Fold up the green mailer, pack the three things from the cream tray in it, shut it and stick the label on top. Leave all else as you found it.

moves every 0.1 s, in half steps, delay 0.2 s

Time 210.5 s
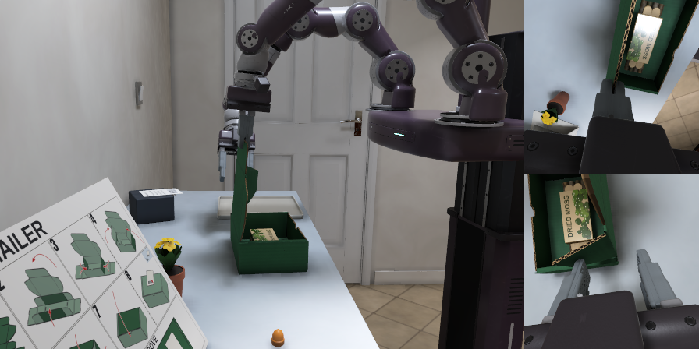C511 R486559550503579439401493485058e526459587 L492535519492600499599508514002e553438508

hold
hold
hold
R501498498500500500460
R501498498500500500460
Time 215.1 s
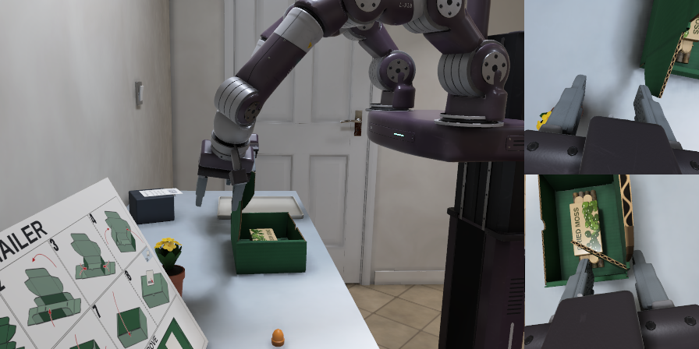C511 R490559548505579439401495485058e527458587 L481557481481587545598514514058e542461472

R491442544518500507500
R488426524537502512500
R490414500555504518500
R489414481563506520500
R487428459563504515500
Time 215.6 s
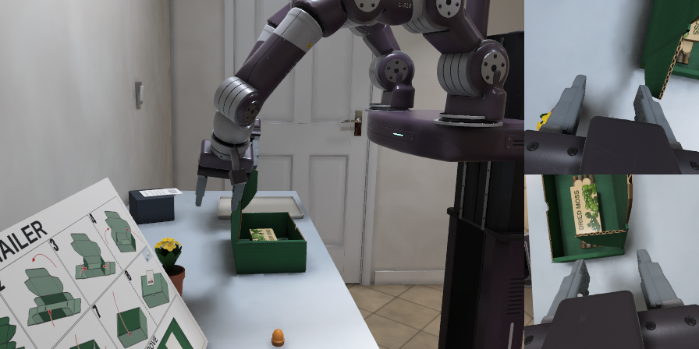C511 R488547558499588452401491486058e536442585 L481558481481587544598514514058e542461472

R488452439556504504500
R494474421540504501500
R504488406522502502500
R514494396
R519496400
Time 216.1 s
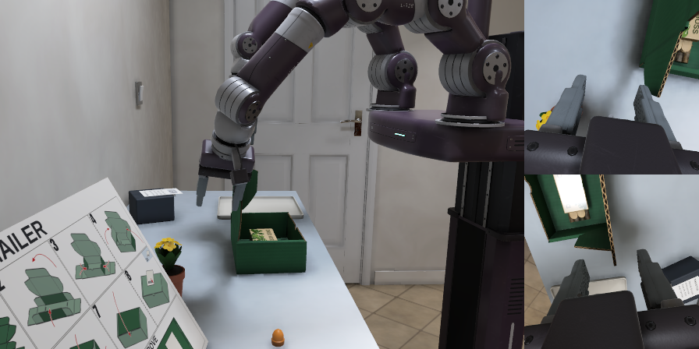C511 R487534544491600497401491486058e542436566 L481558480481587545598514514058e542462472

R514498434500500500500
R507498475
hold
hold
hold
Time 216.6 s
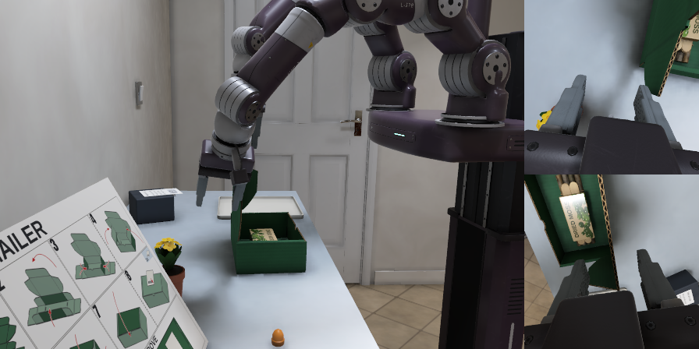C511 R489534527491600500401491486058e543439558 L481558480481587545598514514058e542462472

hold
hold
hold
hold
R502500504498500499460
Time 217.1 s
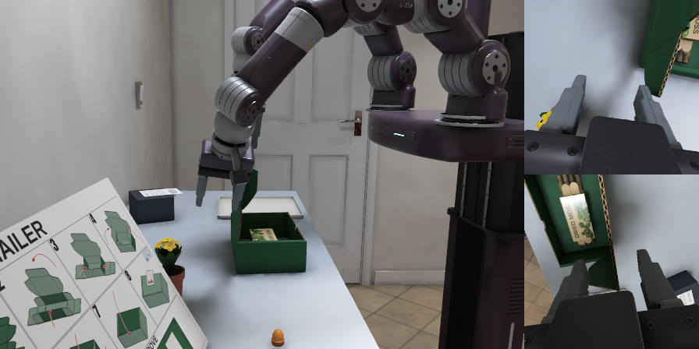C511 R489534527491600499401491485058e543438559 L481558480481587545598514514058e542462472

R502500504498500499460
R502498504500500500460 L506498502
R502498504500500500477 L513500503
L531502507506502499500
L545504511510502500500
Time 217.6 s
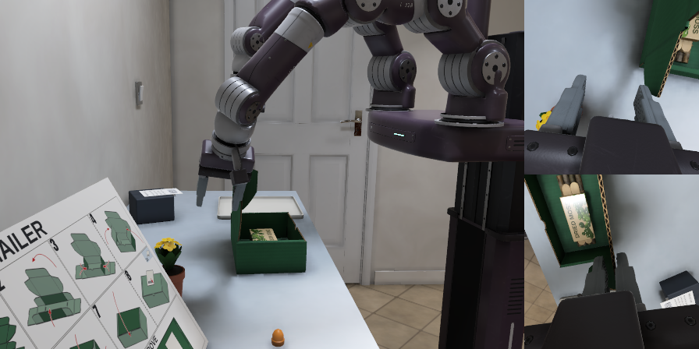C511 R489534528492600499401492486002e543438559 L482558480481587545598514514058e542461472

L548504520520504503500
L545506534529504503500
L540508543521504499500
L535508552509502495500
L528506558502500491500
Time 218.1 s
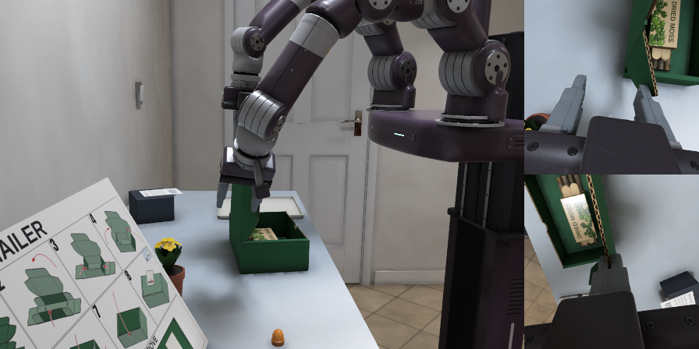C511 R490534528492600499401492485002e542439559 L492559486481579559598513514058e545461470

L518504561500500490500
L500500554502500491500
L483498543502500494500
R500498500499502502500 L483496525501500496500
hold
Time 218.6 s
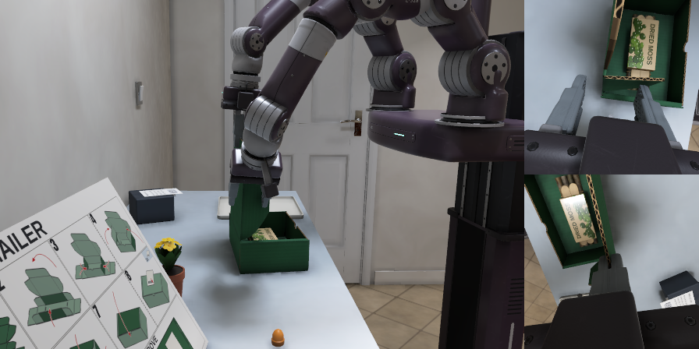C511 R489534528492600499401492485002e542439559 L494560500487579560599505514058e544460477

hold
hold
L502498501502500501460
L502498501502500501460
L502498501500500500460
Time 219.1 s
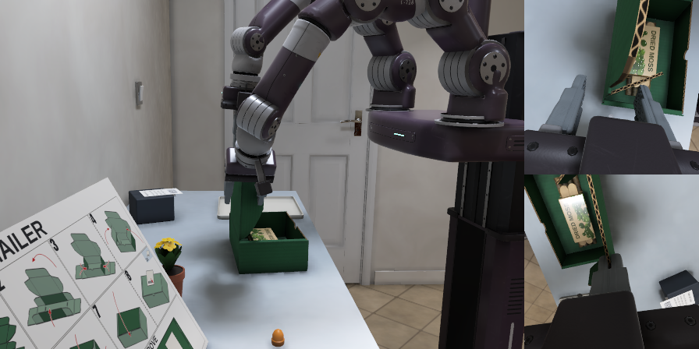C511 R489534528491600499401491486002e543439559 L493560500487579560599505514055e543461477

L500498503500500500476
hold
L503498503
hold
hold
R497480500499504502540
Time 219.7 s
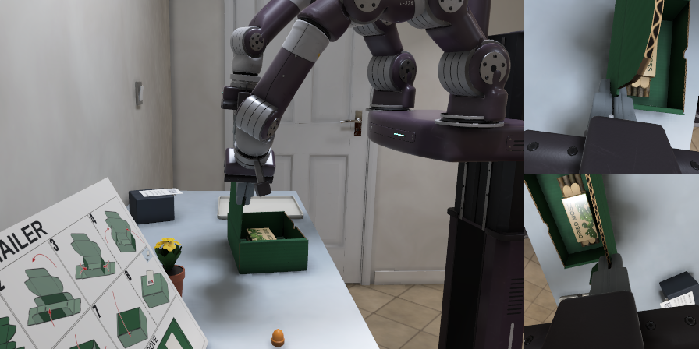C511 R489534528492600499402492484002e543439559 L493560500488579560599505514006e543461477

R490462500499504504540
R463454491498502509540
R440464485497500513516
R443502488497500513500
R468534492
R514538501499500504500
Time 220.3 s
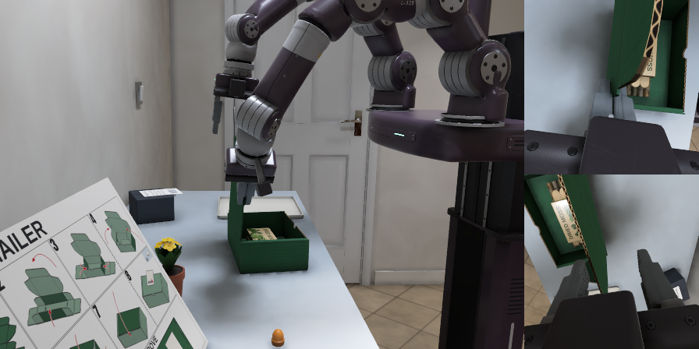C511 R481526526486599497402486486058e540440559 L493560500488579560599505514006e543461477

R551526507
R564526510
R558542511
R545562508
R531574507
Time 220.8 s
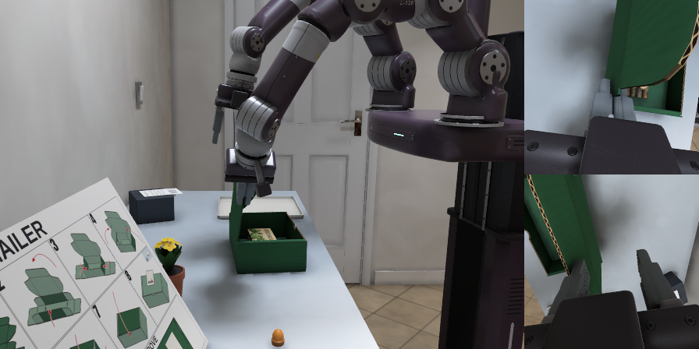C511 R487534526482598497403482486057e544438558 L494560500487578561599506513006e543461477

R507572503
R496556502
R505520504
R516490505
R512488504
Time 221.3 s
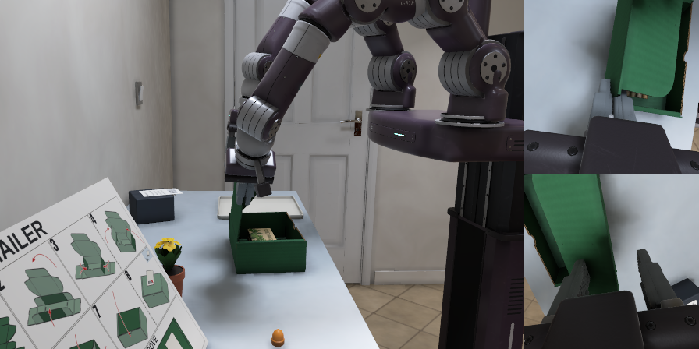C511 R490548526484599497402483486058e542444556 L493560500487578561599506514006e543461477

R507492503
hold
R502500501
hold
L504498501498498499540
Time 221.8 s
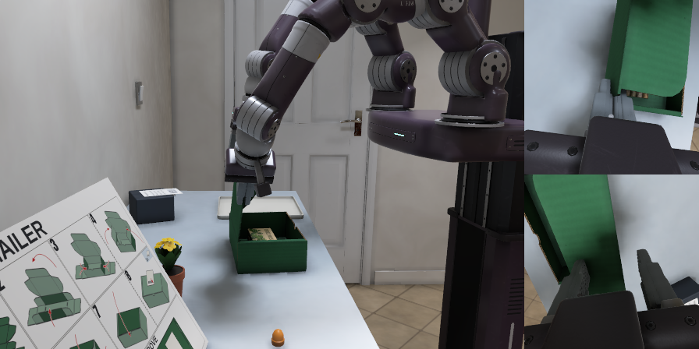C511 R492546527483599497402483486058e543442556 L493560500487578561599505514005e543461477

L516498503498498499540
L530500504497498500540
L534500496497498500513
L528496484
L520484465
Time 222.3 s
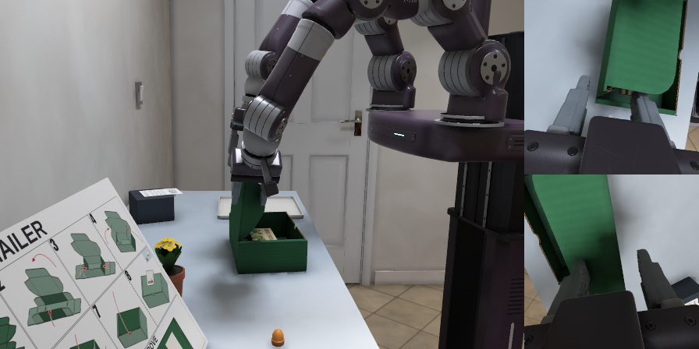C511 R492546527483599497402483486058e543442556 L498560500487579560599506515058e545459477

L512472450498500499500
L483466451488500496500
L455472461478500490500
L427492479469500488500
L413514497467498486500
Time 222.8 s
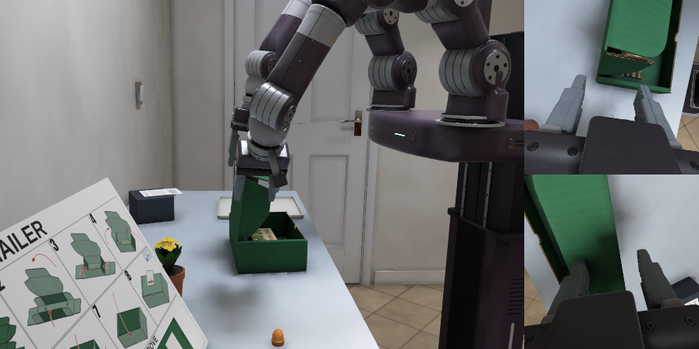C511 R493546527483599497402483486058e543442556 L496554489489584553599503515058e547455474

L414540521478498492500
L426560538
L446570557
L464568571
L479564583
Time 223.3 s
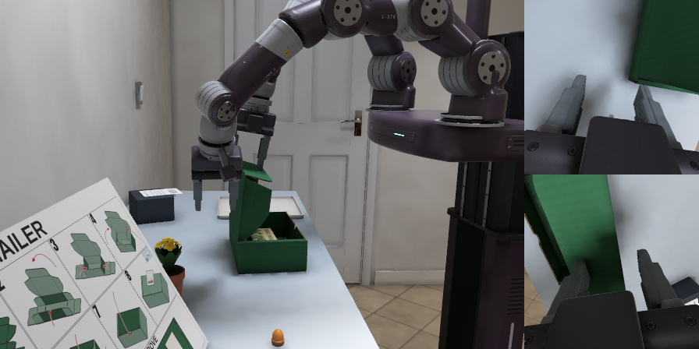C511 R492546527483599497402483486058e543442556 L477565494495592540599499515058e534471482

L488562588
L494560580
L496562569
L499562553
L500556538
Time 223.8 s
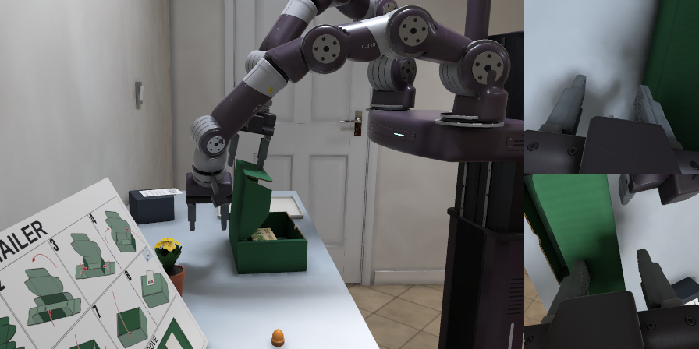C511 R492546527483599497402483486058e543442556 L473584515494592540599499515058e530485493

L500534523
hold
L500500503
L502500501500500500500
hold
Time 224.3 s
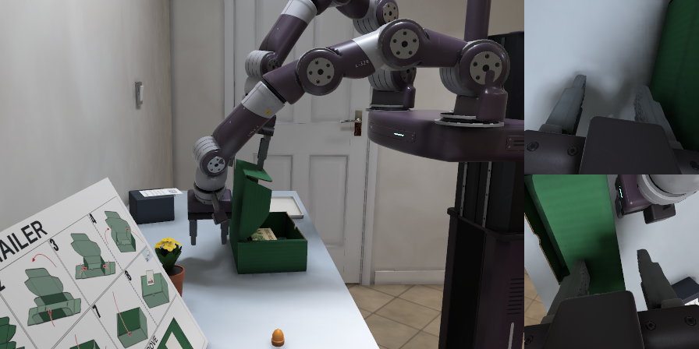C511 R492546527483599497402483486058e543442556 L473590519494592540599500515058e530492496

hold
R513508503 L513498503
R526514506 L522498505
R538522507 L523496506
R545530508 L517496504502502501500
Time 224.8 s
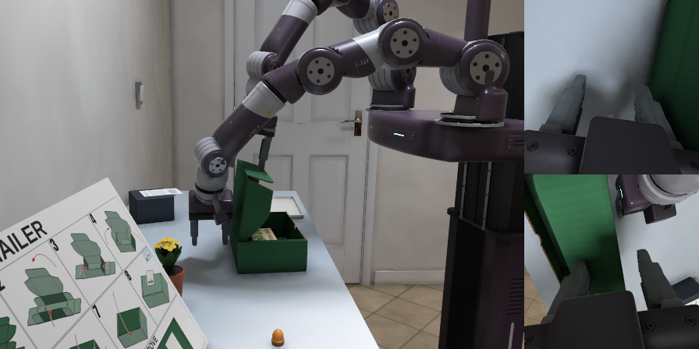C511 R496548527483599497402483486058e544441556 L475590519494592540599500515058e530491496

R548540508 L510498503
R548548508
R545554505
R542558505
R532556502499498502500
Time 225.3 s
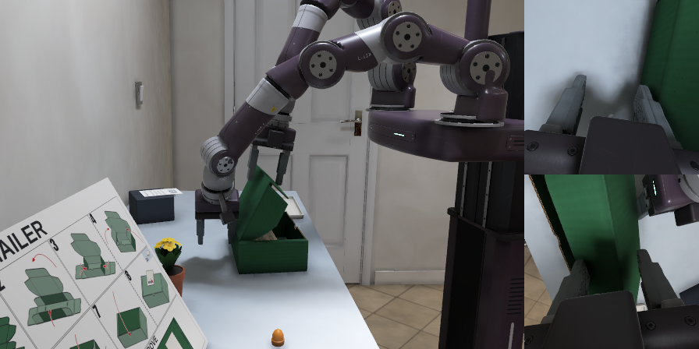C511 R506558529483599498402483486058e546444554 L477590520494591540599500514058e531489496

R523554500499500504500 L503498500
R516550500497500510500
R516546500497500513500
R519540502498500512500
R520536503498500509500
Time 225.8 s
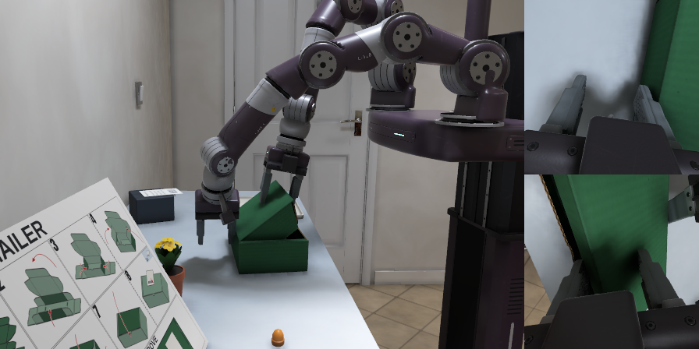C511 R511571529477597496404476486060e549454552 L477590520494591540599500515058e531489496

R513522503
hold
hold
R509508502503500484516
R515516504505500468500
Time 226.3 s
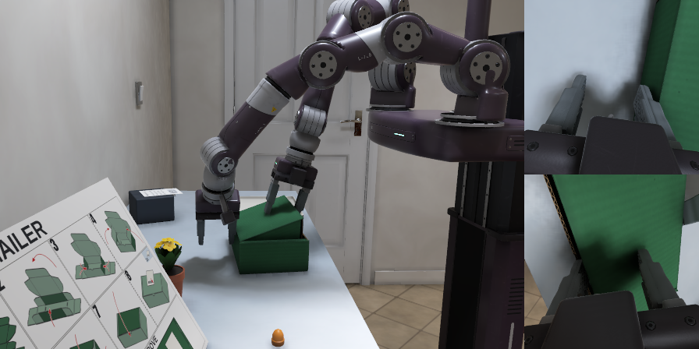C511 R513576529472596496405472487060e554460554 L477590520494591540599500515058e531489496

R509518505505500468500e422490460 L497498500
R506520505503500477500 L491498498
R506514502501500486500 L490494500
R506510502502500491500 L490492500
R503508503 L487492500
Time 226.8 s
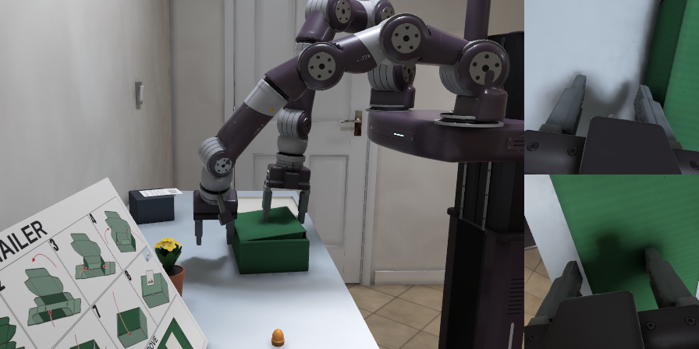C511 R515579530493600499401493486076e540458547 L475590519494591540599500515058e530490496

R503508503501500496500 L484492497
R503506503 L484482497
R502504501500500497500 L486466499498500499500
L487464500
R502500501 L497480500
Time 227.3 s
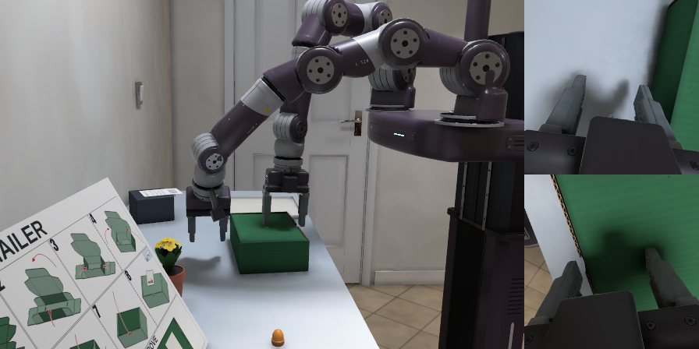C511 R516581530496600499401496486076e538460547 L471586519494591540599500515058e529490496

hold
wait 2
R502502501
R502504501
hold
R502504501
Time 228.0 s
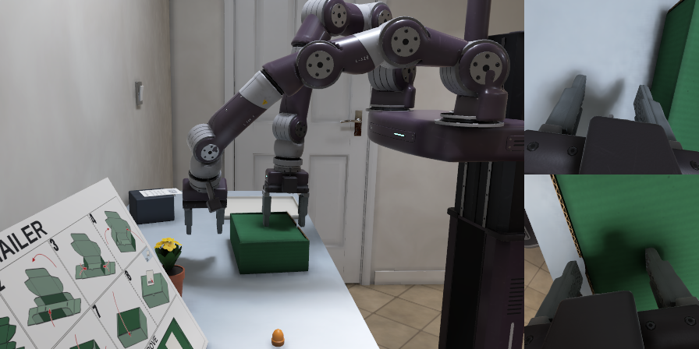C511 R516581530496600499401496486076e538460547 L470583519494592540599500515058e529489496

hold
hold
R501466506500500497518 L511464496494500501500
R500430513 L526430490487500500500
R501416524501500496500 L548418475473500496500
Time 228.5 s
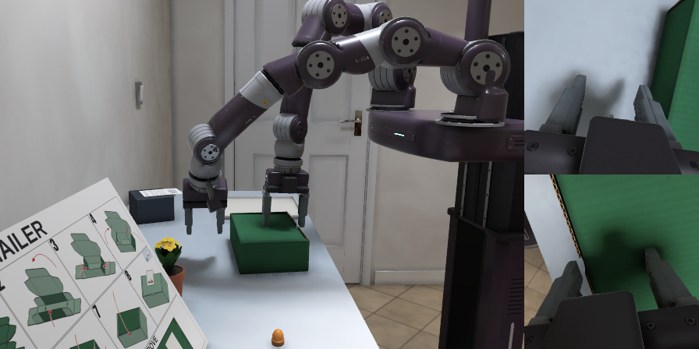C511 R515580530497600499401496486087e539459547 L471582518494592539599500515058e530486496

R502428535502500494500 L569428458461500494500
R489448542500500500500 L582446446464500494500
R475466544498500506500 L586464441474500494500
R466476545497500510500 L589476438481500495500
R465478544496500512500 L590478436484500495500
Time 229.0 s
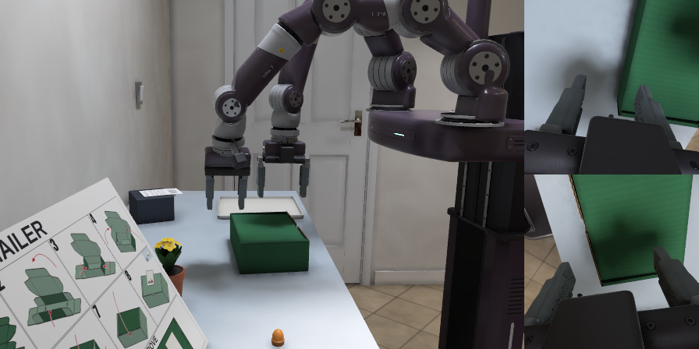C511 R512563540496600498401495486094e541445557 L489565506497599513599501515058e538460498

R466478545496500512500 L593478436485500496500
R465476546494500513500 L593476436485500496500
R461480551496500517500 L583478438488500496500
R452484559498502522500 L570480438490500497500
R442492572499502527500 L548484441493500497500
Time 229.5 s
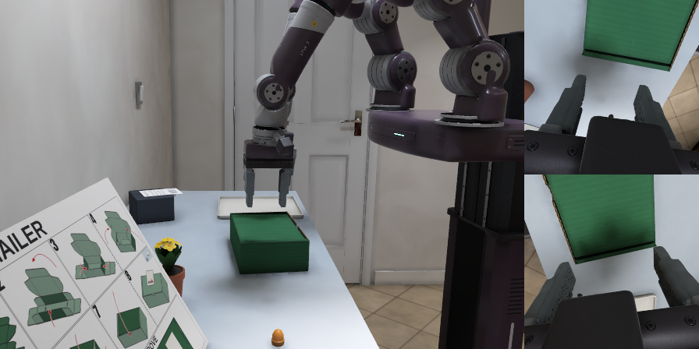C511 R503558551485599493402484486094e541441567 L509560491498600503599501515058e550445492

R433494580499502533500 L528484443
R430496587500502536500 L521486442
R432494591500502538500 L521486445
R433492590501500534500 L518488458
R431494589500498528500e499532553 L511492473
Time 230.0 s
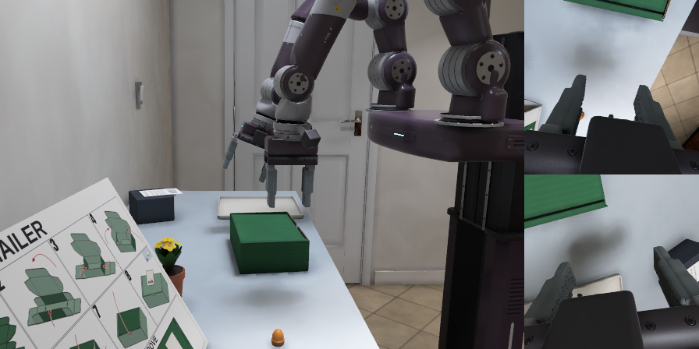C511 R486558571458590493410457488094e547447581 L517557476499600501599500515058e555441484

R430496587497498523500e474526551 L504496488
R428498586497496520500e462522554 Le500498500
R431498586497496520500
R434498585497496520500
R434496585497496520500
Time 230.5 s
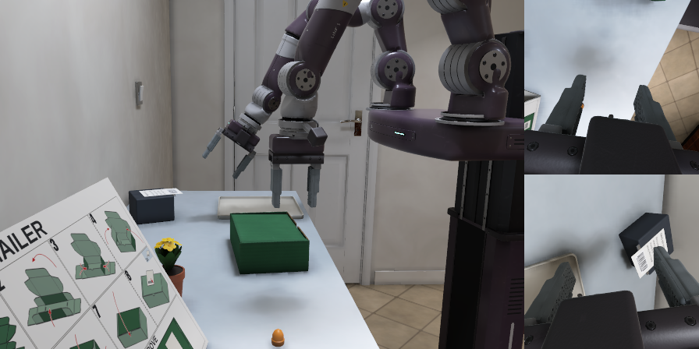C511 R466558595440579489422439486094e540454595 L518556473500600500599500515058e556440483

R434496585497496520500
R434496585495496519500
R437498578495498519500
R461498548497498513500
hold
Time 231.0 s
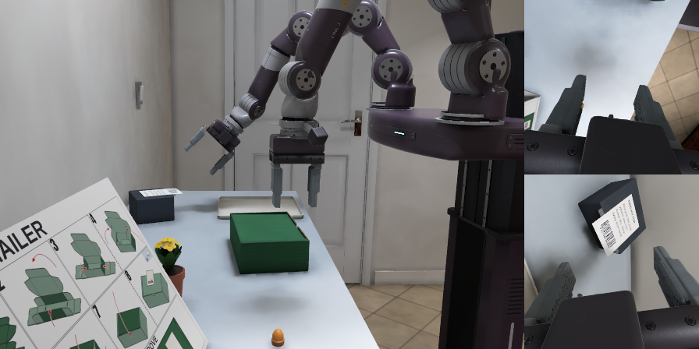C511 R450557616428568483434426486094e531463610 L518556473500600500599500515058e556440483

R502494501
hold
hold
hold
R500500497 L501500498
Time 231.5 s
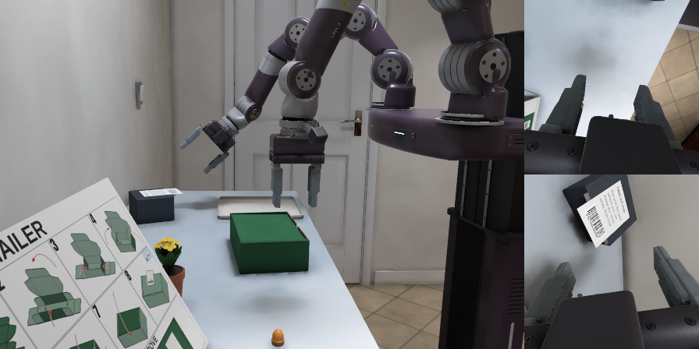C511 R449557617428567483435426485094e531464612 L518556473500600500599500515058e556440483

R498498496 L500500497
hold
hold
hold
hold
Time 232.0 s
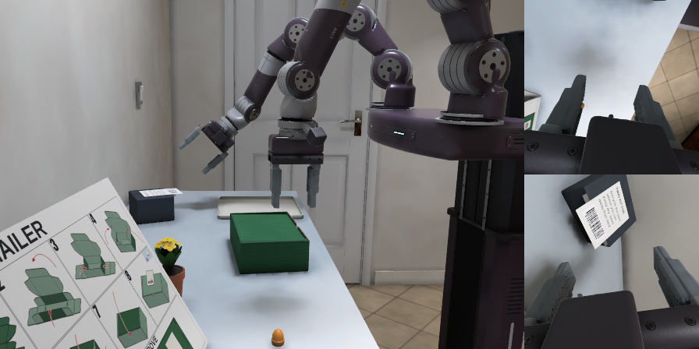C511 R448557617428567483435426486094e531465612 L518556473500600500599500515058e556440483

B496494505
B489483513
B480470523
L508494509 B474459531
B469452536
R503500505 B468450538
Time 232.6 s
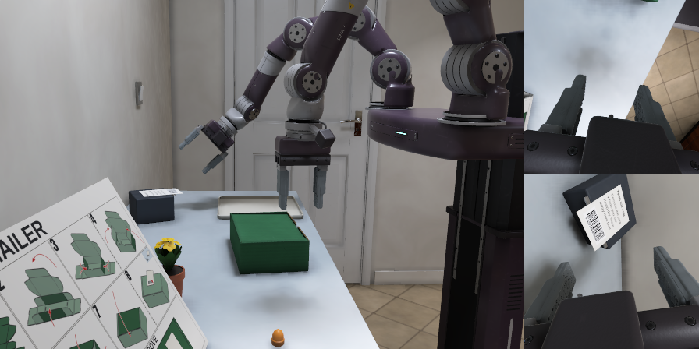C511 R449557617429567480435426482094e532464619 L525556476500600501598500519058e565440491

B469451537
B473457533
B478467525
B486479516
hold
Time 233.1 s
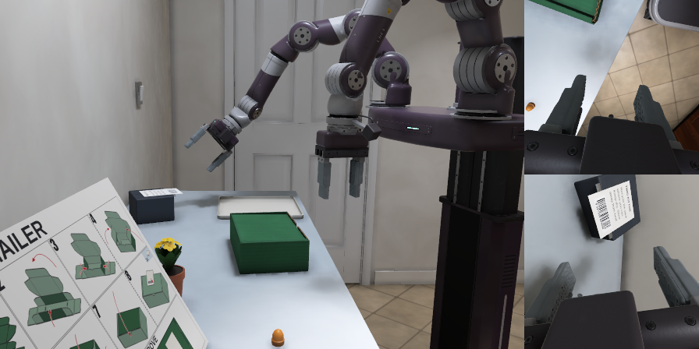C511 R452557624432567471438426475094e533465634 L545556495500600500595500532058e581441511

hold
hold
hold
hold
hold
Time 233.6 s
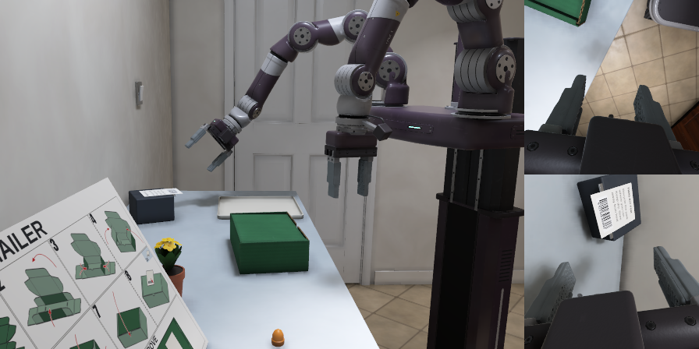C511 R452557624432567470439426473094e533465635 L548556495500600500594500533058e583441513

hold
hold
hold
R489530478490498522460
R478562464479498545460
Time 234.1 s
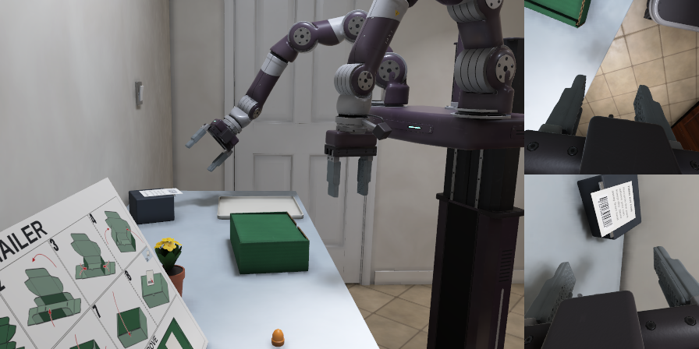C511 R452557625432567470439426473094e533465635 L548556496500600500594500533058e583440513

R477578461476500555460
R478572464476500555477
R482562468480502548500
R484548472484502539500
R482526475491502524500
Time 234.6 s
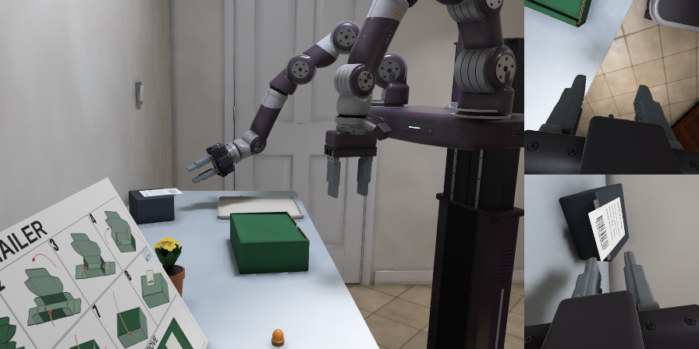C511 R445573616414532460471405487030e533501634 L548556496500600500594500533058e583440513

R478510482
R473500486
R474500487
R485500490
R495498496
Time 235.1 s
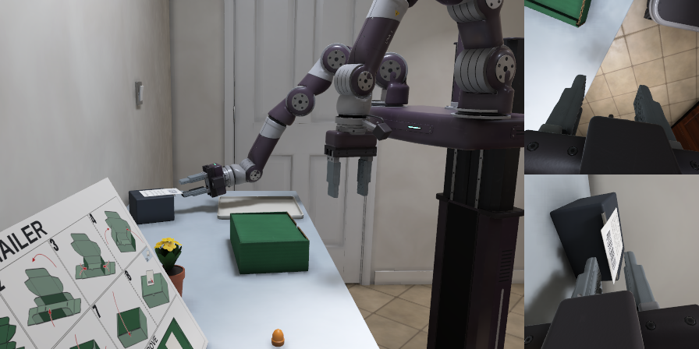C511 R438578610411517459484402493030e532514630 L548556496500600500594500533058e583440513

hold
hold
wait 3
R504496501
hold
hold
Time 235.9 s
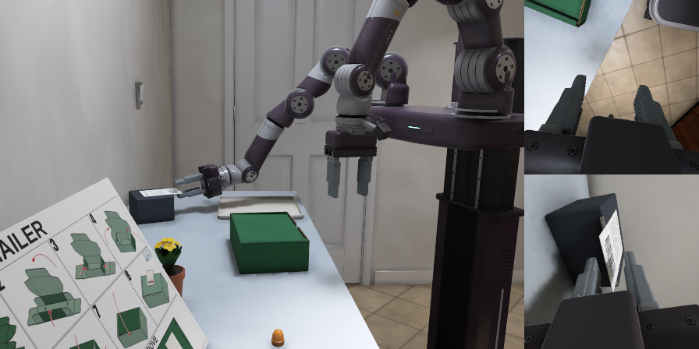C511 R437578610410518459484402492030e532514630 L548556496500600500594500533058e583440513

hold
R500498500500500500470
hold
hold
hold
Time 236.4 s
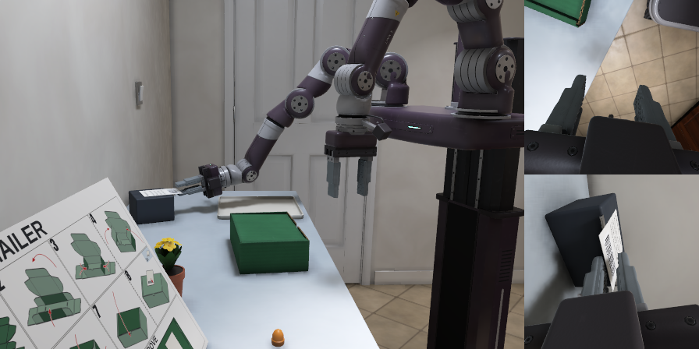C511 R437578610410518459484402493000e532514630 L548556496500600500594500533058e583440513

hold
hold
R504488501 L503498500500500500460
R503476503500500500500 L503498500500500500460
R505460504 L503498500500500500460
R506456505 L504498501500500500477
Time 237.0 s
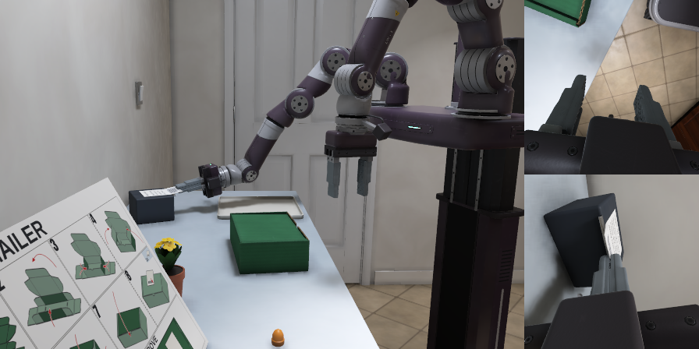C511 R437577610410518459484402493000e531512630 L547556496500600500594500533038e583440513

R507448503
R511446499 L500498500
R531454481501500498500 L491500498502502504500
R557466458500504497500 L483500496505504507500
R576478441501506496500 L475500496508506509500
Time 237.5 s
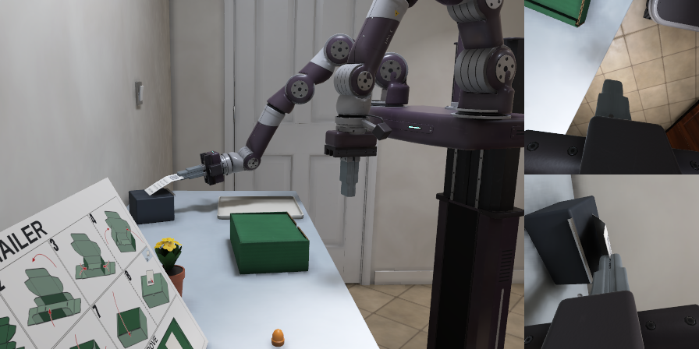C511 R439566611410518460484402493000e532499630 L547556496500600500594500533000e583441513

R585484432502506494500 L473498496509506508500
R588486429502506494500 L473498496509506508500
R590488429502508494500 L470498496510506510500
R590488429501508496500 L468498495510506510500
R589488431501506496500 L470500496508506509500
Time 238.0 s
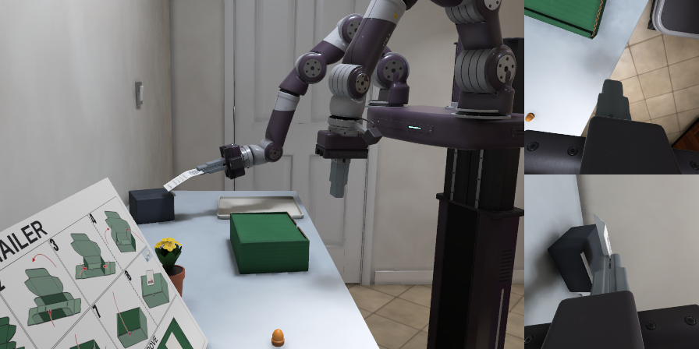C511 R460561595409523465478403492000e541485617 L540556495494600508596504528000e581443510

R589488431502506494500e534464430 L471500497508506509500e497510495
R589488431502508494500 L471498497510506510500
R590486429502508494500 L470498496510508510500
R590488429502506494500 L470500496508508509500
R590488429502506494500 L470498496508506509500
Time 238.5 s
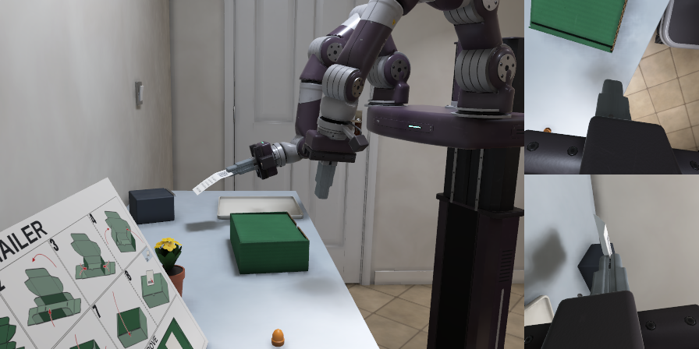C511 R483559577408529472472404492000e552475599 L532556494487598517597509524000e579448507

R589488431501508496500 L470498499508506509500
R589488431501508496500 L470498499510506510500
R589488431502508494500 L470498499510506510500
R591488432502508494500 L471498497508506509500
R591490432502508494500 L471498497508506509500
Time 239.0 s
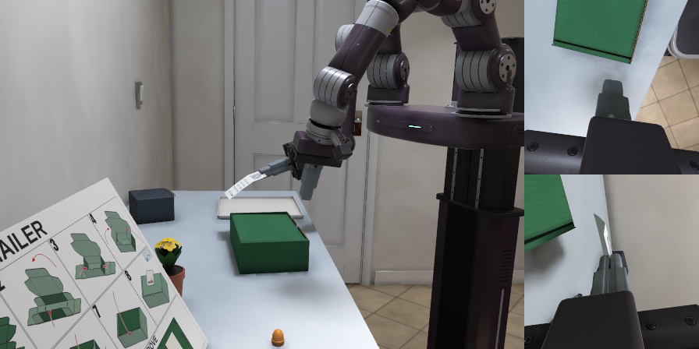C511 R506556559409534479466406493000e570469582 L524557493481595526597515519000e576453503

R592490430502508494500 L470496499508506509500
R585490435502506494500 L470496499508506509500
R554492459501504496500 L482498501
R523496485
hold
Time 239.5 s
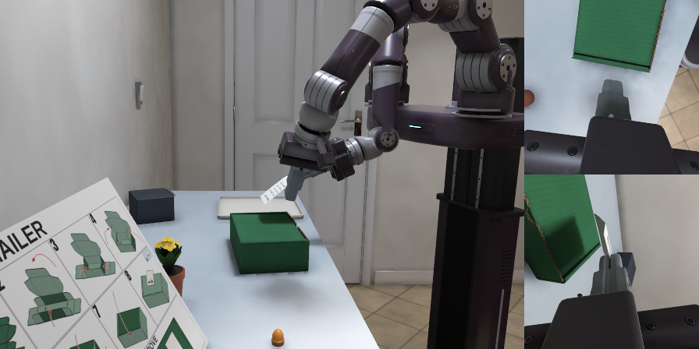C511 R528554542409540486461408494000e586466571 L516557492476591534597520514000e574458500

hold
R502498501
hold
hold
L503496503
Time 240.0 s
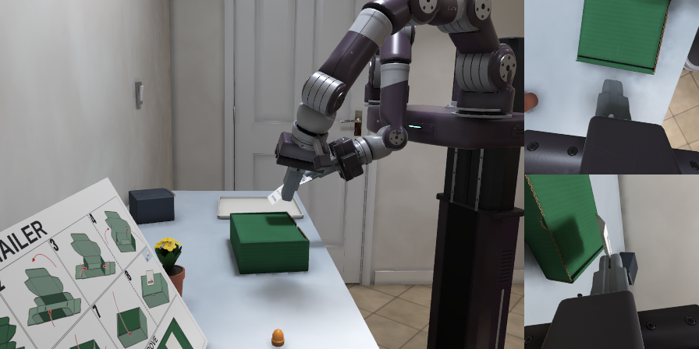C511 R529554541410540486460408494000e587466571 L515557493476591534597521515000e574458500

hold
hold
hold
hold
R477522474 L480504525502500501500
R453546447 L458512549
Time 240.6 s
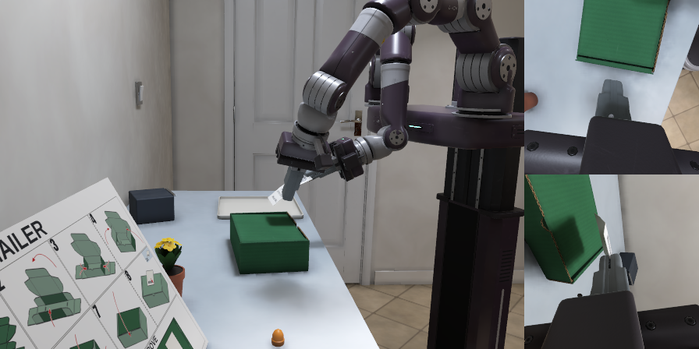C511 R529554541410540486460408494000e587466571 L516556492476591534597521515000e574458501

R439558433500502500500 L447516560
R445556438 L447516560500502500500
R466546460 L455520566
R488536486 L462526572
R500530500498498499500 L464528579
